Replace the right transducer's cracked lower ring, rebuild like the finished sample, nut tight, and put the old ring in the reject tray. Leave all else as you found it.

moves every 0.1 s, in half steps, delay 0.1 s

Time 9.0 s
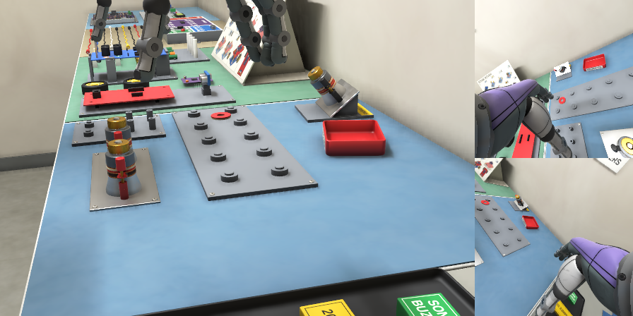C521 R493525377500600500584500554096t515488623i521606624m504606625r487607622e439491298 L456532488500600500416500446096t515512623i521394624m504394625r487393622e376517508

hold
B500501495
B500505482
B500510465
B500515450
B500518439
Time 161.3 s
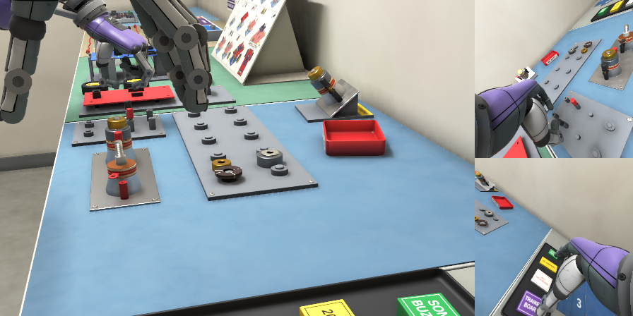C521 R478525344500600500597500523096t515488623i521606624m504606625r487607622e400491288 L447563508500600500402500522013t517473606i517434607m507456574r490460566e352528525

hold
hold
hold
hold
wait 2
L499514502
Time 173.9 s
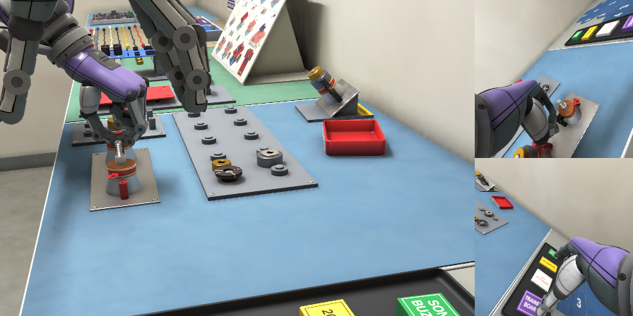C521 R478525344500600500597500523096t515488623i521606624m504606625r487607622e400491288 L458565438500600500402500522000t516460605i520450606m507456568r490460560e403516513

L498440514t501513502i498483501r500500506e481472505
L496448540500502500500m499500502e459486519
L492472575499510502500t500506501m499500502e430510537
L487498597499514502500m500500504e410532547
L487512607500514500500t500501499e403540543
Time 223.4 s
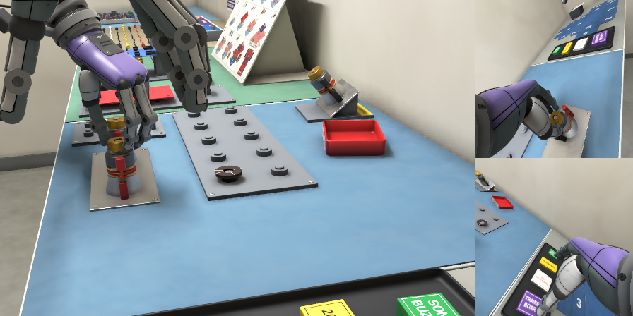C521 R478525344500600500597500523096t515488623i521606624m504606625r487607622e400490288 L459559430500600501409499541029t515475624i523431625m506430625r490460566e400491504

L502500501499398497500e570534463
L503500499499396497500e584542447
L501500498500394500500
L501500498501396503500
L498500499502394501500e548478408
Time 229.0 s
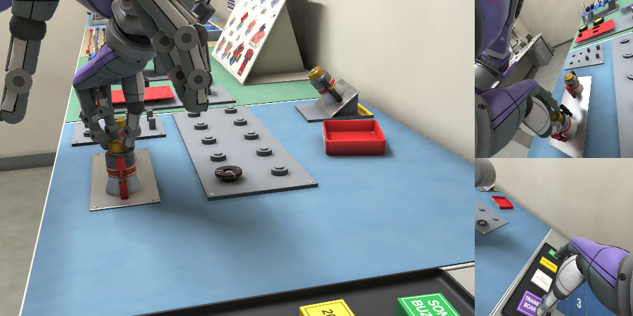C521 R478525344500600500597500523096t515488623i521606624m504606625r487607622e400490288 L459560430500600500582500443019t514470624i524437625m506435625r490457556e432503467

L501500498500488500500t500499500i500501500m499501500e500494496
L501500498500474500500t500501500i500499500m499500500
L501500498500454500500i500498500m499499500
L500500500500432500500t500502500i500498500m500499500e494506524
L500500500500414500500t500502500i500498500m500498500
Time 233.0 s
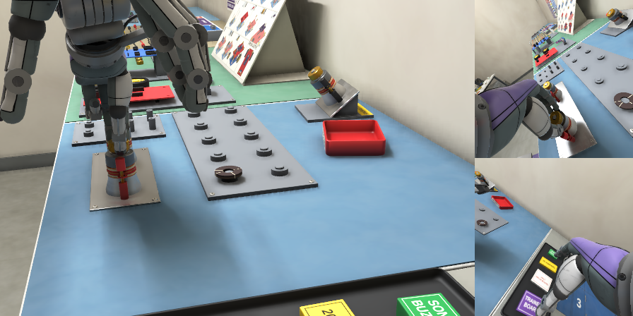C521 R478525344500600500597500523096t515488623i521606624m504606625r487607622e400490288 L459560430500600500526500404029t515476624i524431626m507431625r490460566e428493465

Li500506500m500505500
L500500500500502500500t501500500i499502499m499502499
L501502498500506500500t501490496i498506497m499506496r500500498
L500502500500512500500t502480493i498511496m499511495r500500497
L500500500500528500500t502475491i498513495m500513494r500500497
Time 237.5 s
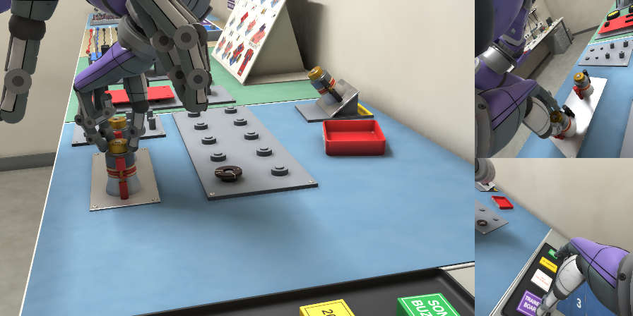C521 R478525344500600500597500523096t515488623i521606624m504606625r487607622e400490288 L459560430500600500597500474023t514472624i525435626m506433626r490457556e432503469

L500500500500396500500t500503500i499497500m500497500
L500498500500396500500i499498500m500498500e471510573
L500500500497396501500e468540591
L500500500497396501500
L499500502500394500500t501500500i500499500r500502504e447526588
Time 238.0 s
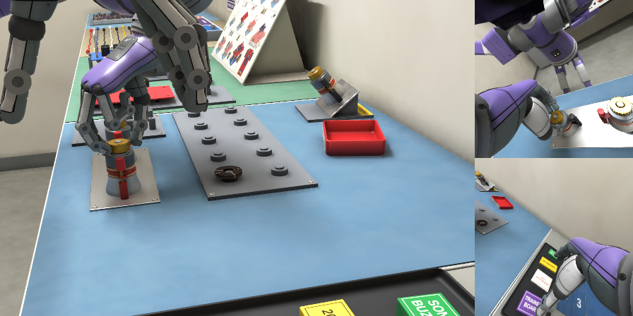C521 R478525344500600500597500523096t515488623i521606624m504606625r487607622e400490288 L460560430500600500577500564029t514475624i523432625m507430625r490457556e426507485

L497498501500394500500r500503506
L499500502498398499500r500503507
L500500500499396497500r500501505
L500500500501398498500r500500504
L498500499500400500500
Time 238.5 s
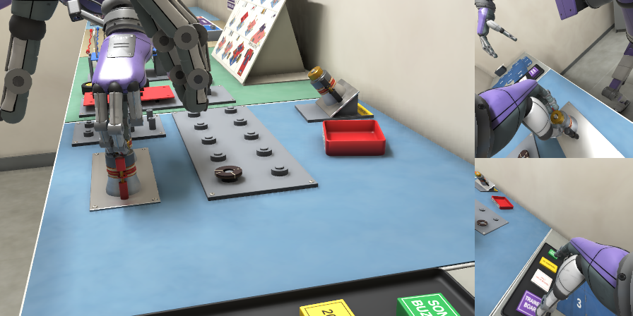C521 R478525344500600500597500523096t515488623i521606624m504606625r487607622e400491288 L460560430500600501490499600029t515475624i523431625m507430625r490460564e410507504

L498500499498412499500m500501500
L498498499499422497500
L498498499500428500500e479446482
L498500499500426500500e497476488
L500502500500424500500e514502493
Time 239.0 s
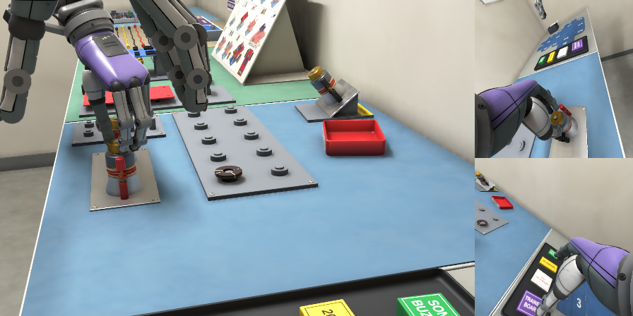C521 R478525344500600500597500523096t515488623i521606624m504606625r487607622e400490288 L459560430500600501424499564029t515475624i523431625m506431625r490460566e399493505

L503500499498422499500e531516489
L503500499500412500500e553528479
L503500499500400500500e573538462
L503500499501396498500e584542447
L502500501501394498500
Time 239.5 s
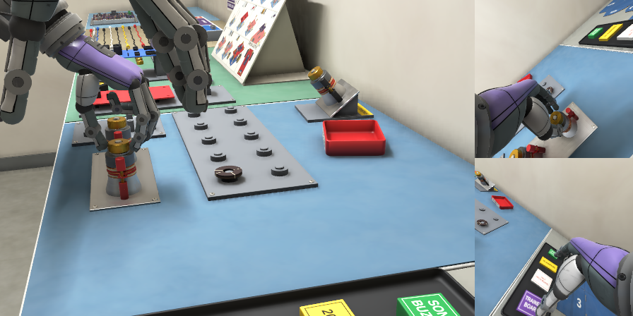C521 R478525344500600500597500523096t515488623i521606624m504606625r487607622e400490288 L459560430500600500401500489029t515475624i523431625m506431625r490460566e410498500

L500500500500392500500
L498500499500394500500e547478409
L498500499502394501500t501500501e540480413
L500500500501394503500e527474416
L501500498499394502500e521480426
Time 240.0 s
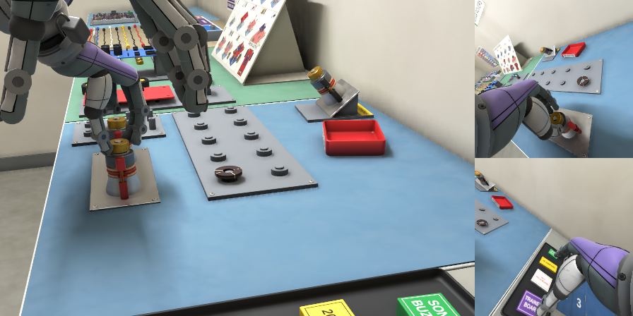C521 R478525344500600500597500523096t515488623i521606624m504606625r487607622e400490288 L459560430500600500454500411029t515476624i523431625m506431625r490460566e425497479

L501500498500402500500e513484438
L500500500502418501500e507486453
L500500500502442501500
L500500500500472500500
hold
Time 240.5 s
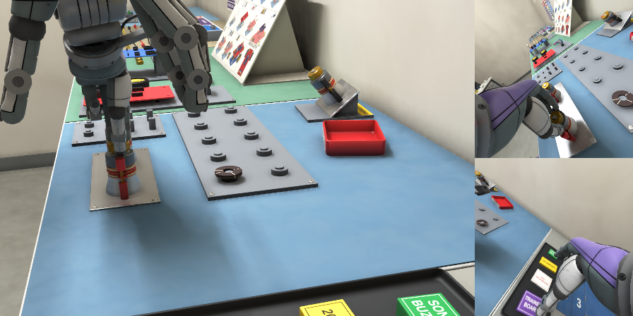C521 R478525344500600500597500523096t515488623i521606624m504606625r487607622e400490288 L459560430500600501525501403029t515476625i523431625m506431625r490460566e428493465

hold
hold
Lt500494499i500503500m500504500
Lt500493499i500509500m500509500
Li500511500m500510500
L500502500t500501500i500505500m500500499
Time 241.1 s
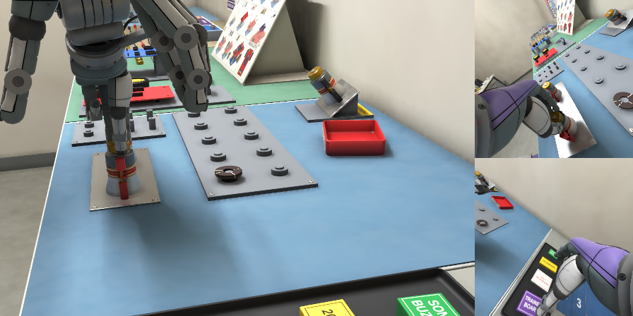C521 R478525344500600500597500523096t515488623i521606624m504606625r487607622e400490288 L459560430500600500526500403021t515472624i524436626m507435626r490460566e429494465

L500502500t500491497i499503498m499505497
Lt502477492i498508496m499511495r500500497
Lt503470489i498512495m499515494
Lt503476492i498511497m500512496r500500497
Lm500512495r500500497
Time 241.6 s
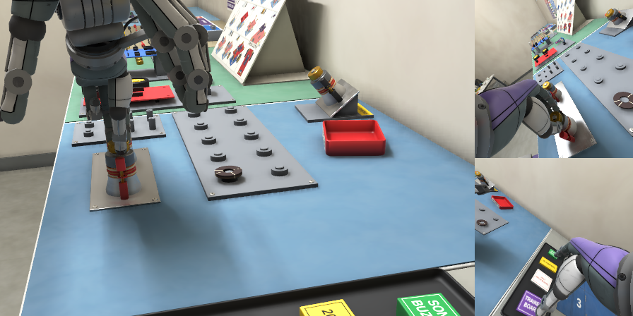C521 R478525344500600500597500523096t515488623i521606624m504606625r487607622e400490288 L459560430500600500526500403018t515470624i524438625m506436625r490460563e429494465

hold
L500500500500502500500t502476492r500500497
L500500500500510500500
L500500500500524500500r500499497
L500500500500540500500
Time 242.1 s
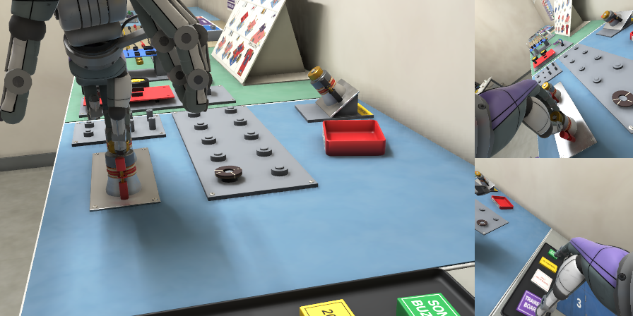C521 R478525344500600500597500523096t515488623i521606624m504606625r487607622e400490288 L459560430500600500521500402018t516470624i523437625m506436625r490460559e428494465

L500500500500556500500
L500500500500578500500i499511496r500499498e481486535
L500500500500596500500t501476491
L500500500500602500500t502472489i498513495m499514494r500499499
L502500501500602500500t502469487i498514494m499515493r500499500
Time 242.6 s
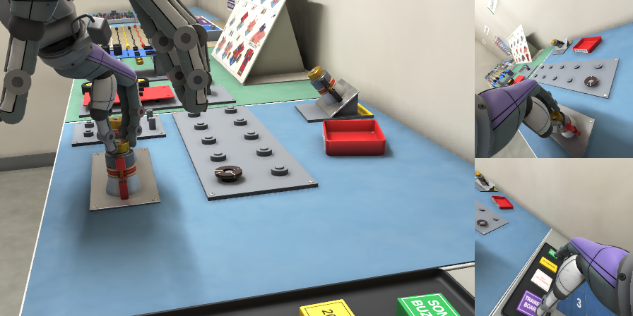C521 R478525344500600500597500523096t515488623i521606624m504606625r487607622e400490288 L459560430500600501454500411018t516470624i524438625m506436625r490458556e424491473

L501500503500604500500t503467486i497515494m500516493e467536592
L499500502499602502500m500515493e467564603
L501500503499602502500
L502500501498602499500
L501500503498602499500e442546575
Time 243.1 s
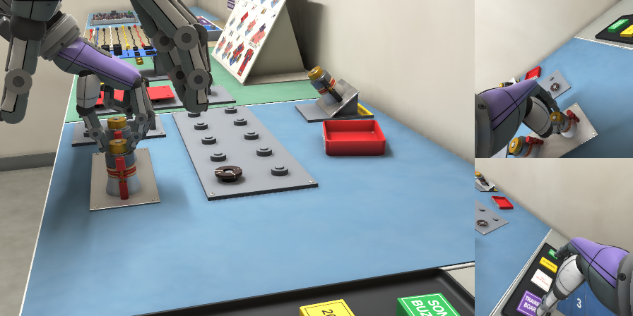C521 R478525344500600500597500523096t515488623i521606624m504606625r487607622e400491288 L459560430500600501401500487018t517471624i523438625m506437625r490457556e415502497

L503500503499602502500
L504502502499600502500
L504500502497594501500t500467485
L504500502497592501500e492528514
L504500502497590501500
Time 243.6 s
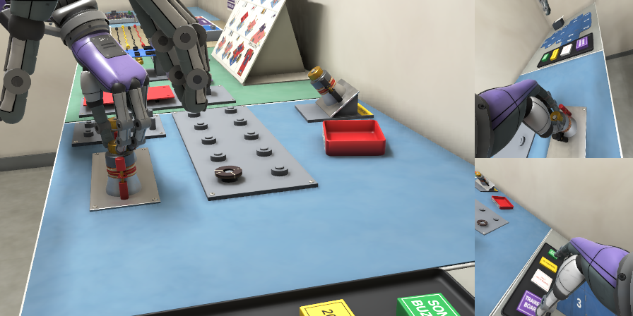C521 R478525344500600500597500523096t515488623i521606624m504606625r487607622e400490288 L459560430500600501430499571018t517470624i523437625m505437625r490457556e404513511

L504500502499592502500e529532488
L504500500499598502500
L504500500499602502500t499468486i498517494e557528459
L504500500499602502500
L505500498501602503500e568512433
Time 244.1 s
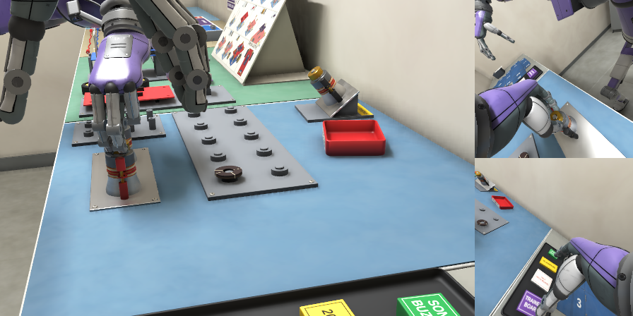C521 R478525344500600500597500523096t515488623i521606624m504606625r487607622e400490288 L459560430501600501512499599018t517469624i523437625m505437625r490457556e412521506

L503500497501604503500
L503500497499590502500
L503500499499572502500t498469486e543500440
L503500499501554503500
L502500496501542503500
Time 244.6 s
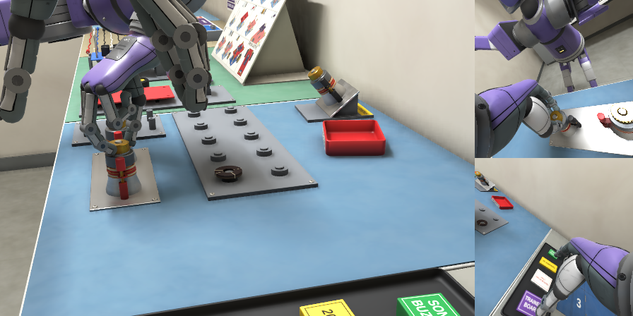C521 R478524344500600500597500523096t515488623i521606624m504606625r487607622e400490288 L459560430501600499580500560017t517469624i524436625m505436625r490457556e427523490

L501500498501536503500
L501500498502532501500t495469486e514486473
L500500500502522501500
L500500500
Lt492469486i498519493m501514494
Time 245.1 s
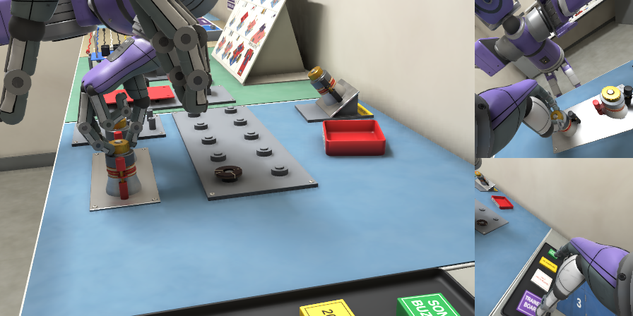C521 R478525344500600500597500523096t515488623i521606624m504606625r487607622e400490288 L459560430500600500593500537017t520469624i523436625m505438625r490457556e431522483

hold
hold
L500500500502518501500t491469486e504482486
L500500500502542501500e508470471
L500500500500538500500
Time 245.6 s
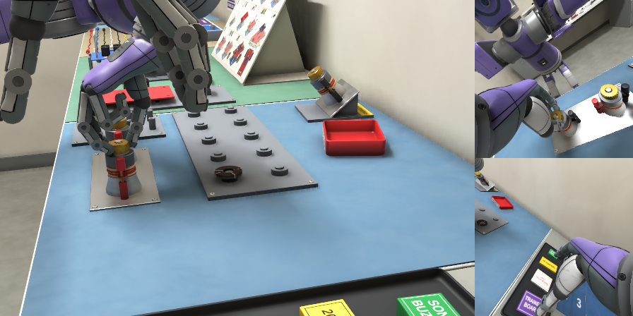C521 R478525344500600500597500523096t515488623i521606624m504606625r487607622e400490288 L459560430500600500595500530017t520469624i524436625m505437625r490457556e431521482

L499500502500520500500t490469486e503484488
hold
hold
L500500500501526498500t489469486i497518493e504486485
L501500498501544498500e506472470
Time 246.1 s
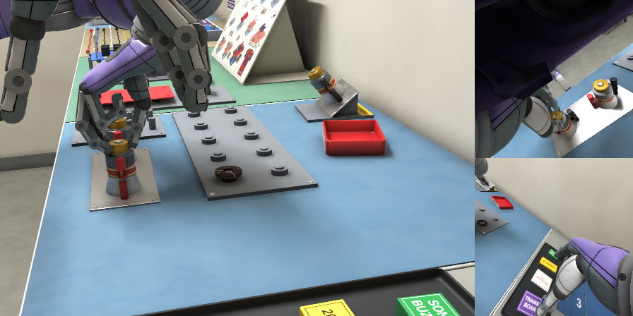C521 R478525344500600500597500523096t515488623i521606624m504606625r487607622e400491288 L459560430499600500599501516017t518469624i524437625m506436626r490457556e432517479

L502500496500536500500i497515494
hold
hold
L501500494t489470486m500517492
L501500494501506498500
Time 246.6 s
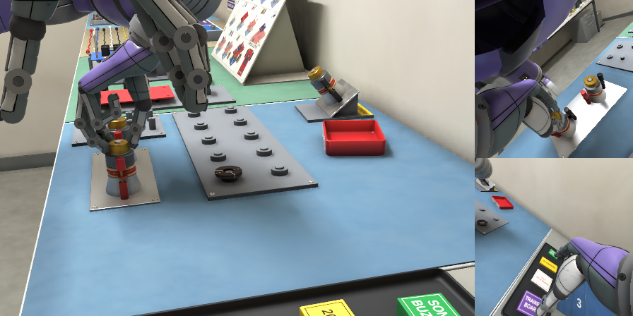C521 R478525345500600500597500523096t515488623i521606624m504606625r487607622e400490288 L459560431499600500600501497017t518469624i523438625m506435626r490457556e433514475

L501500494500526500500e502480481
L501500494500542500500e502466470
L501500494500534500500
L499500491498516499500i499512496
hold
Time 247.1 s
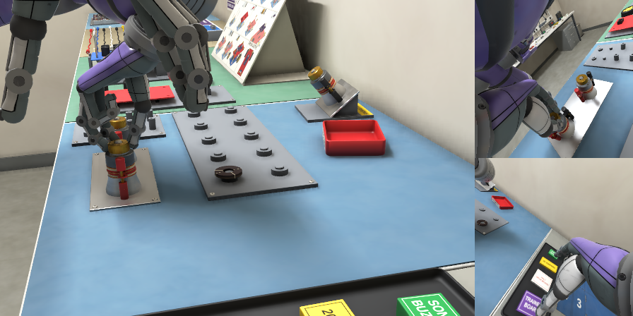C521 R478525345500600500597500523096t515488623i521606624m504606625r487607622e400490288 L460560431500600501597501477014t518468623i523441624m507435626r490457556e433509472

hold
L498500488498522499500i498509497m499519492e498478484
L498500488498542499500e499466471
L498498488500550500500e497468472
L497498488499548502500e497476477
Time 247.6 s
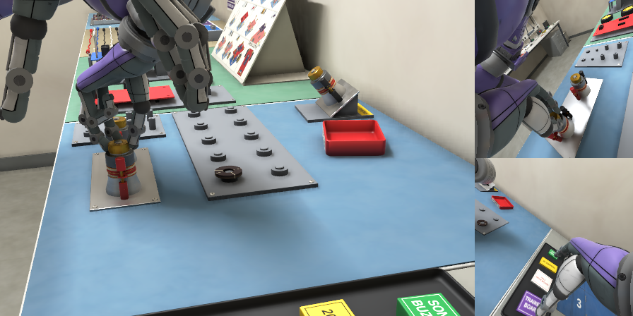C521 R478525345500600500597500523096t515488623i521606624m504606625r487607622e400490288 L460560431500600501591500459013t518467623i524442624m507434626r490457556e433506470

L496500489497530501500e499486487
L494500489498514499500t489473487i498506497m499520490
hold
hold
L494496489497494501500t495480492i499504498m497514494
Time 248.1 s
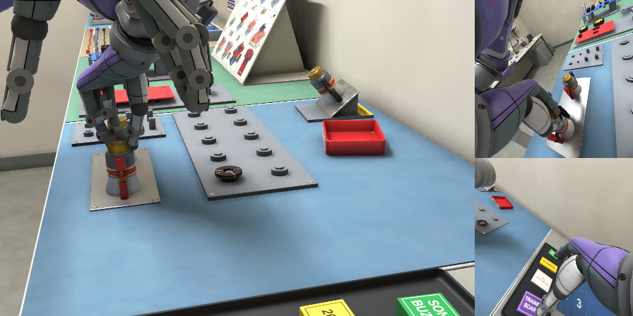C521 R478525345500600500597500523096t515488623i521606624m504606625r487607622e400490288 L460560432500600501582500443012t518466623i523444623m510435626r490457556e432503467

L494496489497482501500t496493498i500502500m498505499
L492496488498464499500t500501500i501500500m499500500
L494496489498442499500t499501500i500499500m500499500e497500512
L496498489498420499500t499501499i499498499m500499499e492500525
L496498489498402499500t499501499m500499499e486502542
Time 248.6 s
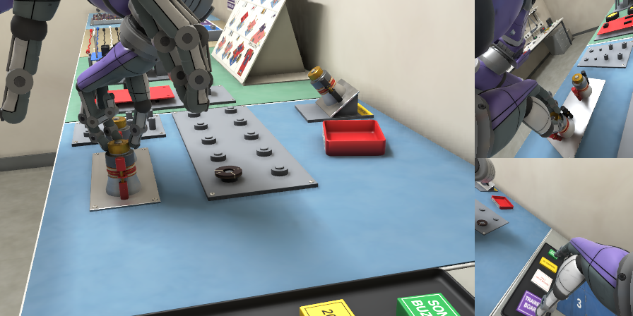C521 R478525345500600500597500523096t515488623i521606624m504606625r487607622e400490288 L460560431500600501597500474018t519469624i525440624m509432627r490457556e432503469

L499498493498394499500t498504500i499497500m500497499r500501501e479504559
L500498496497390501500t497505501i499496501m499498500r500501505e471514577
L501500498497392501500t496505501i499495501m498499500r500501505e469538589
L500500500500392500500t498502501i499495501m498501500r500501506
L500500500500390500500i500497500r500501505e446530590
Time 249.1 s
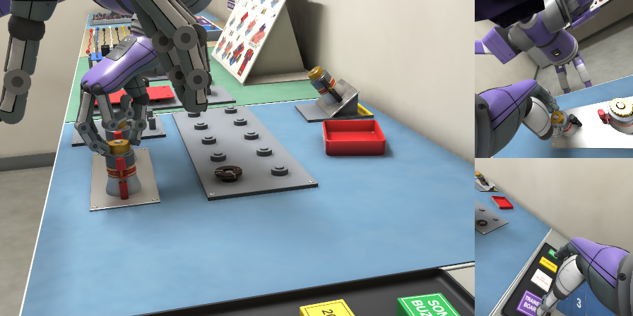C521 R478525344500600500597500523096t515488623i521606624m504606625r487607622e400490288 L459560430500600501576499565030t516476624i523432625m508429626r490458561e426507486

L500498500498392499500i500499500r500501504
L499500502498394499500i501501500e432490569
L500498500498396499500m499500500e428462552
L500498500498398499500
L500500500499400497500e440432513
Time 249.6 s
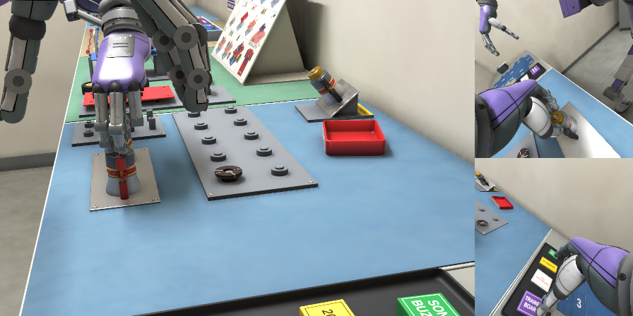C521 R478525344500600500597500523096t515488623i521606624m504606625r487607622e400490288 L459560430499600501487499599029t515475625i524431625m506430626r490460566e409506505

L500500500499414497500
L498498499498428499500
L498500499499434502500e482454481
L500500500500432500500e497482488
L500500500500428500500e508496491
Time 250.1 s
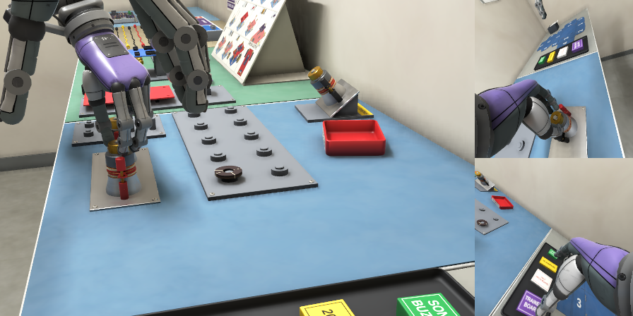C521 R478525344500600500597500523096t515488623i521606624m504606625r487607622e400490288 L459560430499600501424499565029t515475625i524431625m506430626r490460566e399490503

L501498498500424500500e524508489
L503500499501414498500e545520482
L504500502501400498500e566530467
L503500499499392497500e583542453
L501500498498392499500e584538436
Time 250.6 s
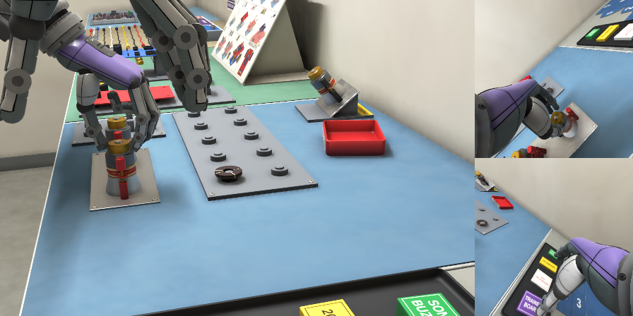C521 R478525344500600500597500523096t515488623i521606624m504606625r487607622e400490288 L459560430500600500400500491029t515475625i524431625m506430626r490460566e407493499

L500500500500408500500
L498500499502428501500
L498502499502458501500
L500502500502482501500
hold
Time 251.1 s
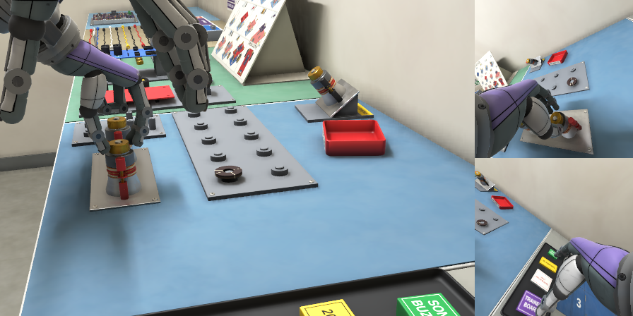C521 R478525344500600500597500523096t515488623i521606624m504606625r487607622e400490288 L460560430501600500426501433030t515476625i524431625m506430626r490460566e422497485

hold
Lt500498500i500501500m500502500
L500502500t500493500i500507500m500507500
Lt500491500i500509500m500509500
L500502500499502502500t500492498i499503499m500503498
L500502500499510502500t501480493i498505497m500505496r500500497
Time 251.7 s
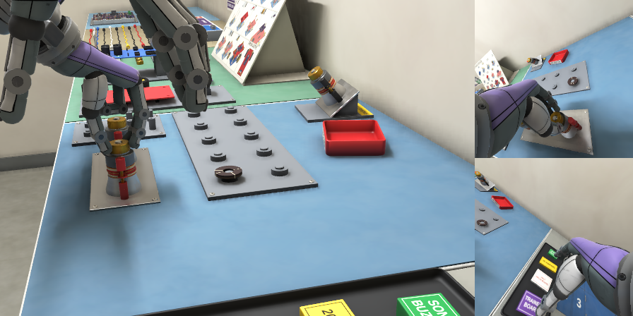C521 R478525344500600500597500523096t515488623i521606624m504606625r487607622e400490288 L459560430500600501426501432021t516473625i524437626m506436626r490460566e422496484

L500502500500520500500t503469487i498511495m500512493
L501500503500536500500t503468486i498513495m499513494r500500497
L503498503498552499500t502468486i498515495m499516493r500500497
L503498503498568499500t500469487e461514561
L502498501500582500500t497469486m501514494r500500497
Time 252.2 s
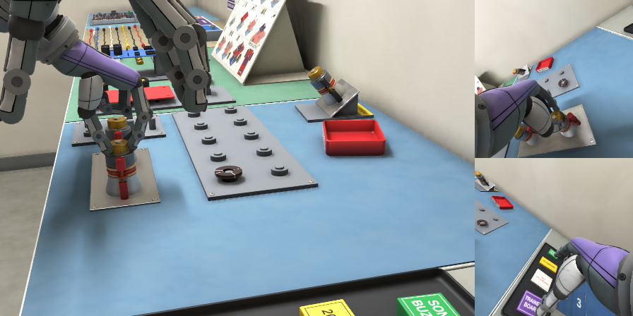C521 R478525344500600500597500523096t515488623i521606624m504606625r487607622e400490288 L459560430499600500409500459017t521469624i523437624m505438624r490460561e419499490

L503498499501590498500t494468486m501512495r500499497
L503500497498590499500
L502498494498592499500t488469487i498517494m501509496r500499498e452536556
L501498492498592499500t483470487r500499498
L499498491498580499500t479472487i498519493m501505497
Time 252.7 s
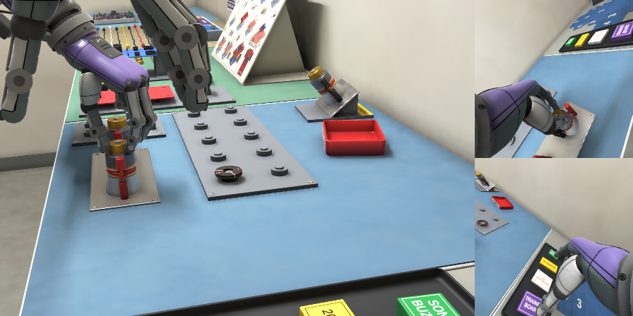C521 R478525345500600500597500523096t515488623i521606624m504606625r487607622e400490288 L459561431499600501407499536010t533465622i523435625m504444623r490458557e406507507

L498496490496568498500t475474488r500499499
L498496490496554498500
L498496490497544501500e504512500
L498496490499538502500e507510499
L499498491497532501500i497519493m502508496e509506495
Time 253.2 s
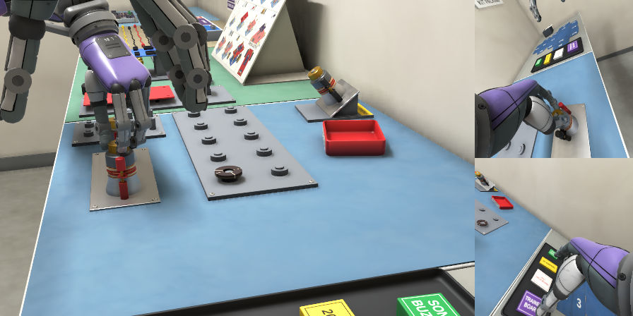C521 R478525345500600500597500523096t515488623i521606624m504606625r487607622e400490288 L460561431500600501436499577011t530465623i525435625m504442623r490457556e403513511

L497498492497520501500e505506498
L497496492
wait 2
Lt487486495i498509497m501503498
Lt499500500i499500500m499500500
Lt500501500i500499500m500499500
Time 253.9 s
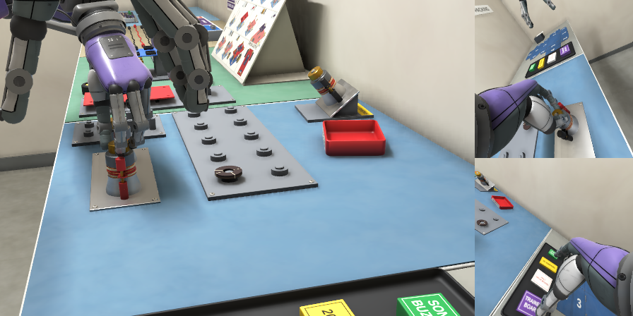C521 R478525345500600500597500523096t515488623i521606624m504606625r487607622e400490288 L460561431500600501444499583010t533465622i525434625m504444623r490457556e404514511

Lt499502500i501499500m500498500
L497498497500504500500t499502500i501498500m500498500
Lt499502500i500497500m500498500
Lt493510501i499492500m500489501r500501504
Lt489516502i499487500m501480501r500502506
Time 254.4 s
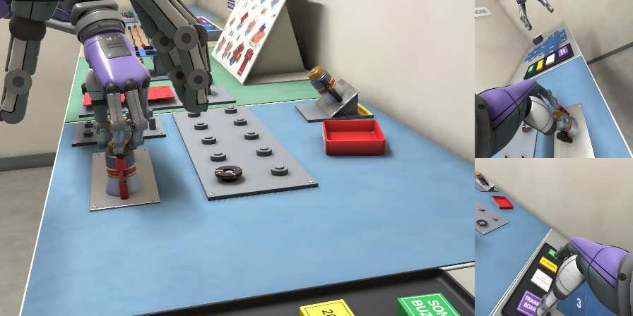C521 R478525344500600500597500523096t515488623i521606624m504606625r487607622e400490288 L459560430500600501446500584018t532469622i526431625m503439623r490457556e404514511

Lt488514502m503482501r500502507
Lt491508501i499494500m503492501r500501505
Lt494503500i499500500r500500504
Lt496501500i499502500
Lm500501500
